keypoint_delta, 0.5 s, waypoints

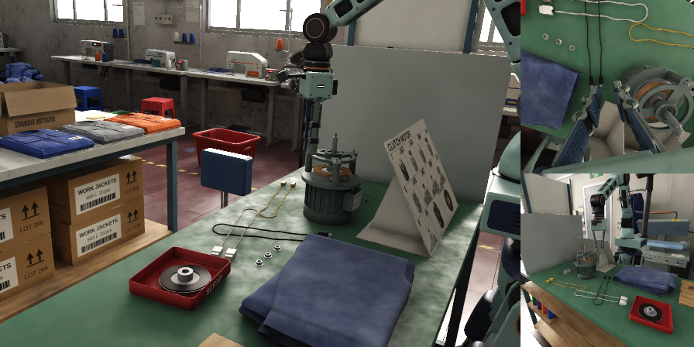R 141 278 1120, 0 100 0, -14 0 99, 23. Base. Camera 520, 1 31 95, 100 -5 0

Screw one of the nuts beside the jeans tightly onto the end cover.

R438619412523500510477501489 B500500500
